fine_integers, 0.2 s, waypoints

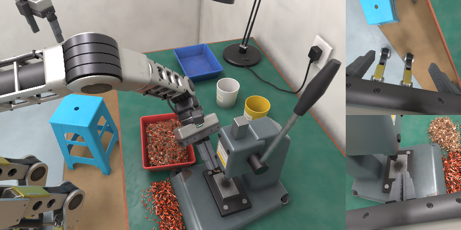R 349 -634 101, -35 -67 -65, -89 46 0, 2. L 403 -3 265, 0 0 -100, 0 -100 0, 110. Camera 1 -765 688, 55 39 -74, 55 -83 -3
34914,-63381,10134,12153,-20020,5589,235,40343,-266,26506,-31414,5,-2,11000

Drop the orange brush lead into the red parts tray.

35224,-62137,10530,12383,-19884,5819,442,40347,-266,26503,-31415,3,-1,11000
